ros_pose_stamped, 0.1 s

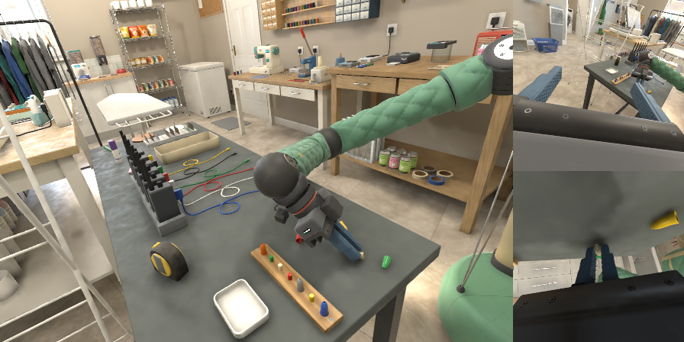R 762 -313 20, -28 63 -72, -91 -41 0, 11. L 807 136 243, 56 -83 -7, -83 -56 0, 110. Camera 1126 -120 413, -56 -70 -46, -74 67 -12
right_pose: {position: {x: 0.7617, y: -0.3127, z: 0.0200}, orientation: {x: -0.778, y: 0.505, z: 0.314, w: 0.202}}
right_gripper: {position: 0.0106}
left_pose: {position: {x: 0.8065, y: 0.1357, z: 0.2434}, orientation: {x: 0.647, y: -0.344, z: 0.602, w: 0.319}}
left_gripper: {position: 0.1100}

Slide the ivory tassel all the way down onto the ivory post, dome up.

right_pose: {position: {x: 0.7609, y: -0.3124, z: 0.0314}, orientation: {x: -0.778, y: 0.505, z: 0.314, w: 0.202}}
right_gripper: {position: 0.0077}
left_pose: {position: {x: 0.8065, y: 0.1357, z: 0.2434}, orientation: {x: 0.646, y: -0.344, z: 0.602, w: 0.319}}
